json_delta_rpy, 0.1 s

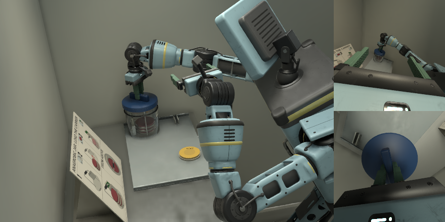R 627 -535 192, 1 -1 -100, 59 80 0, 20. L 427 18 512, 26 -96 -7, -96 -27 7, 110. Base. Camera 526 1376 1098, -1 -89 -46, -99 6 -10

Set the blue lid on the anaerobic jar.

{"right": {"position": {"x": 0.0, "y": -0.2, "z": -3.1}, "rotation": {"roll": -0.1, "pitch": 0.0, "yaw": 0.0}, "grip": 0.10}}
